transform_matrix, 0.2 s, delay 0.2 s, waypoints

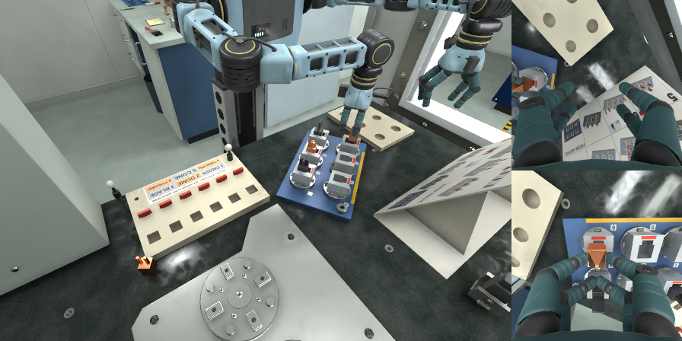R 474 29 109, 0 0 -100, 52 -85 0, 18, tips 19 -17 130, 19 17 131, -19 5 127, -19 -6 127. L 600 202 200, 0 0 -100, 66 75 0, 60, tips 19 38 131, 19 -38 131, -19 -38 131, -19 38 131. Base. Camera 819 -531 548, -59 39 -71, 57 82 -2
right matrix: 0.855 0.519 -0.004 0.474 0.519 -0.855 0.003 0.029 -0.001 -0.005 -1.000 0.109; gripper: 0.018; thumb: 0.019 -0.017 0.130; index: 0.019 0.017 0.131; middle: -0.019 0.005 0.127; ring: -0.019 -0.006 0.127
left matrix: -0.753 0.658 0.002 0.600 0.658 0.753 0.003 0.202 0.001 0.004 -1.000 0.200; gripper: 0.060; thumb: 0.019 0.038 0.131; index: 0.019 -0.038 0.131; middle: -0.019 -0.038 0.131; ring: -0.019 0.038 0.131
base: 0.000 0.000 0.000

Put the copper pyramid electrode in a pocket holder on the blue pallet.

right matrix: 0.855 0.519 -0.002 0.474 0.519 -0.855 0.004 0.028 0.000 -0.004 -1.000 0.110; gripper: 0.004; thumb: 0.019 0.004 0.121; index: 0.019 -0.014 0.114; middle: -0.019 -0.012 0.117; ring: -0.019 0.010 0.117
left matrix: -0.759 0.652 0.009 0.600 0.652 0.759 0.006 0.201 -0.003 0.010 -1.000 0.200
